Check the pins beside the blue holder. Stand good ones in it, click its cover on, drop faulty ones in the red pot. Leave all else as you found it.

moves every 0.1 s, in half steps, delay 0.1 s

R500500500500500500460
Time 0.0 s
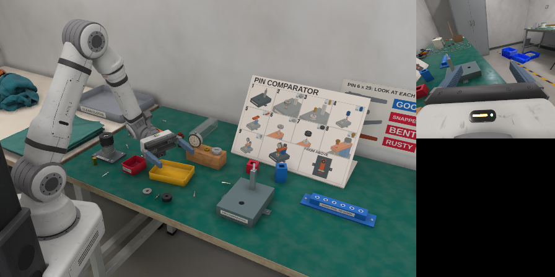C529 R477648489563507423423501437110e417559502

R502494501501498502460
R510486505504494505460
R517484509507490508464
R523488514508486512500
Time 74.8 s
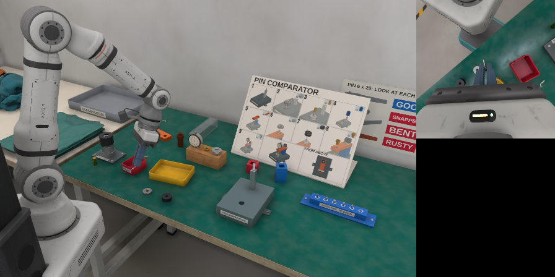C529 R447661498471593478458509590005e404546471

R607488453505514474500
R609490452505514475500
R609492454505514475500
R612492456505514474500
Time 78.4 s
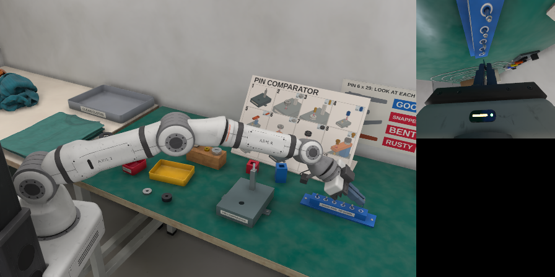C529 R614670463574565485535481592005e479613465

R500504500498500501500
R500510500494500502500
R500514500
R500512500
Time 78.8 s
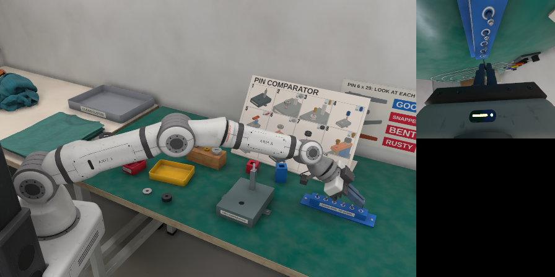C529 R614672463574565484535484592005e480615465

R500510500
R500508500
R500508500
R500508500
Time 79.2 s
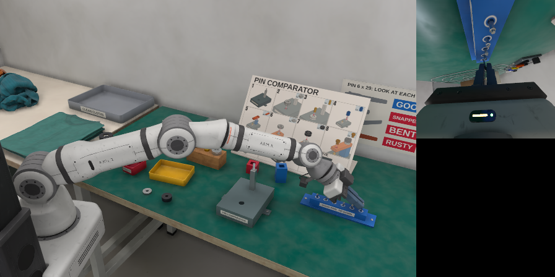C529 R614673463574565483535484592005e480615466

R500508500
hold
hold
hold
hold
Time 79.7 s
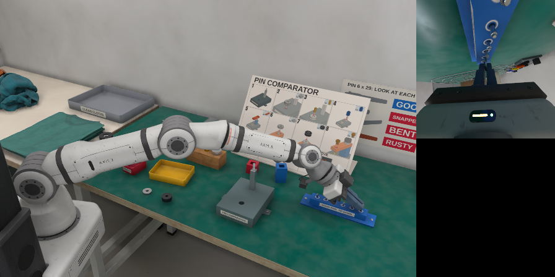C529 R614674463574565483535484592005e480616466

R500504500
R500508500
R502508499
R502504499
R500502500
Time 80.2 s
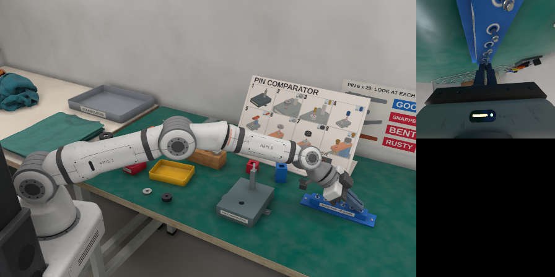C529 R614676463574565483535484592005e480617465

hold
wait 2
R500500500500500500510
R500500500500500500508
hold
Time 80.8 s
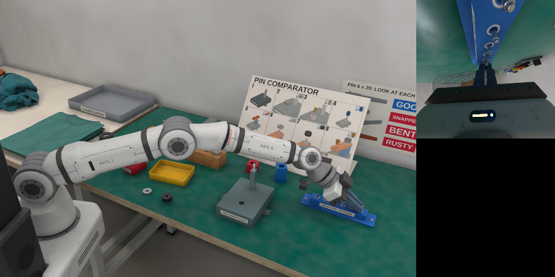C529 R614676463574565483535484592005e480617465

hold
hold
hold
R500484500500500500540
